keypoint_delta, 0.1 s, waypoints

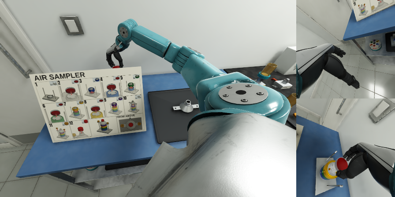R -180 341 585, 0 100 0, -86 0 52, 49, tips 15 13 125, 21 77 125, 4 77 125. L -353 469 -57, 5 100 -4, 79 -6 -61, 96, tips 15 12 123, 21 -106 124, 4 -106 125. Base. Head -53 46. Camera 1361, 0 72 70, 100 0 0

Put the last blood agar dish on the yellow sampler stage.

R500512499489500507512500493t501510499i500493499m500495499 L500500500 B500500500 E503500
